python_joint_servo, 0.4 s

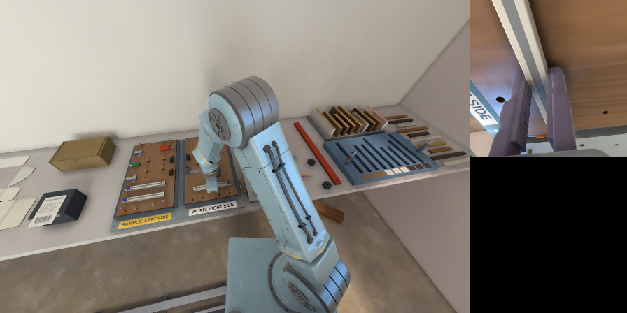R joints -43 35 -2 118 -4 31 108, 395 298 29, 0 1 -100, 98 22 0, 14. Torso joints 489. Base. Head 2 49. Camera 17 186 657, 65 2 -76, 3 -100 0
arm.servo_j([-0.752, 0.619, -0.037, 2.053, -0.072, 0.540, 1.878])
arm.gripper.move(0.014)
torso.move(0.489)
base.move(0.000, 0.000, 0.000)
head.move(0.026, 0.863)

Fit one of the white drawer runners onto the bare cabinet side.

arm.servo_j([-0.750, 0.657, -0.034, 2.060, -0.054, 0.491, 1.886])
arm.gripper.move(0.000)
torso.move(0.488)
head.move(0.025, 0.862)
